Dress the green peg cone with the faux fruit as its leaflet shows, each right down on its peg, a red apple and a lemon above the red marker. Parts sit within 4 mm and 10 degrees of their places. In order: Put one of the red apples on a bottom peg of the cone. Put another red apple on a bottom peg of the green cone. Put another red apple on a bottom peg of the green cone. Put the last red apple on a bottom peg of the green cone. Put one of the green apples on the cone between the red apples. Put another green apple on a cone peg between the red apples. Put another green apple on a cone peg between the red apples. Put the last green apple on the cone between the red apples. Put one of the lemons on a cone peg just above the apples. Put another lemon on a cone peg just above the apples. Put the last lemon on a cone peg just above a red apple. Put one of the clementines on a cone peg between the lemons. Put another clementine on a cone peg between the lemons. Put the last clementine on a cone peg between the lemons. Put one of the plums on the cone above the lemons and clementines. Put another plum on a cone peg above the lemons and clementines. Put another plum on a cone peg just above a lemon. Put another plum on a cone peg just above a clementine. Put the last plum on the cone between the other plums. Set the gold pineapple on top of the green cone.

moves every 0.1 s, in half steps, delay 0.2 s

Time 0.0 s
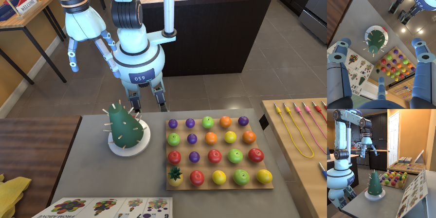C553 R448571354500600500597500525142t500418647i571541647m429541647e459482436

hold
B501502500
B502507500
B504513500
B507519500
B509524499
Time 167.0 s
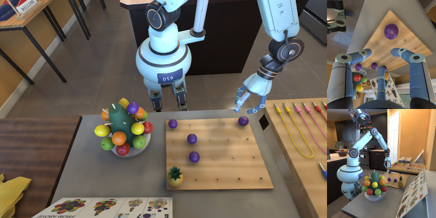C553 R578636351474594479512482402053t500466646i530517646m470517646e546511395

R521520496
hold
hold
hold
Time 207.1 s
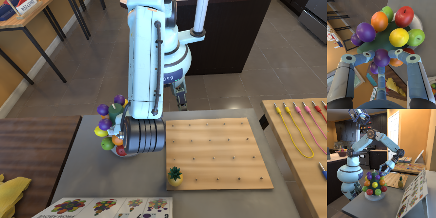C553 R459614324458571556482554418035t500475646i522513645m478513646e493525363

Rt500497500i502501500m498501500
Rt500495500i504502500m496502500
Rt500494500i505504500m495503500
hold
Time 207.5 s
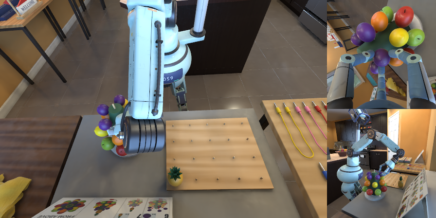C553 R459614324458571556482554418040t500472646i525513646m476514646e493525363

Ri503502501m497502501
R502498499
R508488490
R515476479
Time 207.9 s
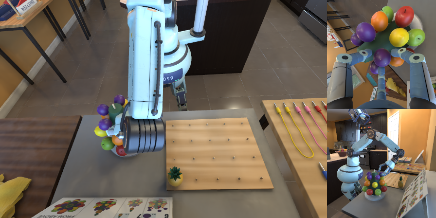C553 R459614324458571556482554418051t500466646i529517646m471517646e493525363

R524476471493500497500
R531484467488502491500
R540492462480502486500
R548502456475502482500
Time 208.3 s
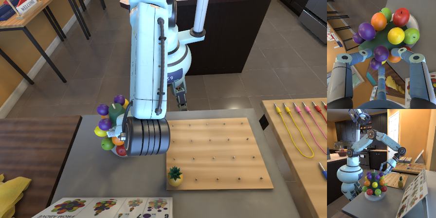C553 R463610319459573554483552416052t500466646i530517647m470517647e494525363

R556510454471502480500
R560514452470502478500
R563516450469504477500
R565518449468504478500
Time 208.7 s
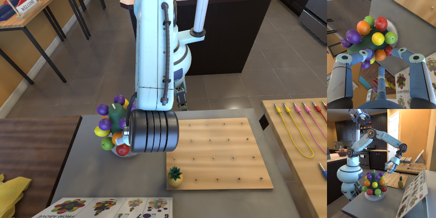C553 R475611309470587540487537408052t500466646i530517647m470517647e497522365

R565522449468504478500
R563524450469502477500
R556524454471504480500
R549526458472504482500
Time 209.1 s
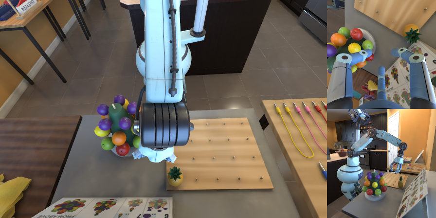C553 R488615299484596521489520403052t500466646i530517647m470517647e498521366

R536528471479504485500
R524528481487504489500
R512518488491502494500
hold
